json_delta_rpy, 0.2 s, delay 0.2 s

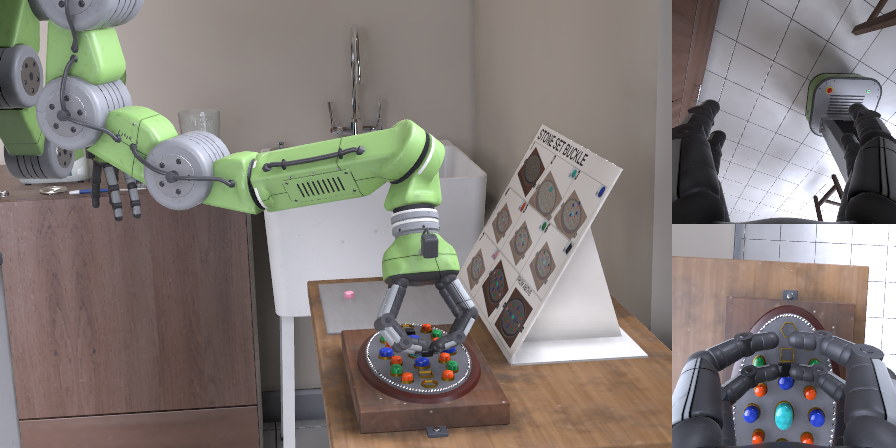R 340 -608 70, -14 -39 -91, -94 35 0, 7, tips 18 -12 130, 18 12 130, -18 13 131, -18 -13 131. L 277 426 87, 0 0 -100, 0 -100 0, 126, tips 18 74 147, 18 -74 147, -18 -74 147, -18 74 147. Base. Camera -367 -1688 541, 46 86 -23, 87 -48 -4

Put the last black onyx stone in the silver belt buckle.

{"right": {"position": {"x": -0.2, "y": -0.3, "z": -0.3}, "middle": {"middle_x": 0.0, "middle_y": -1.1, "middle_z": 0.4}}}
